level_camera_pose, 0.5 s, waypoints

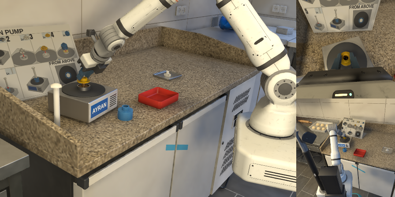R -214 392 1192, -50 75 43, 65 0 76, 26. Camera 535, 3 36 93, 100 -7 0
R447598548450575543565500576026

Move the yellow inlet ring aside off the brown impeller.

R438597556450575543565500576000
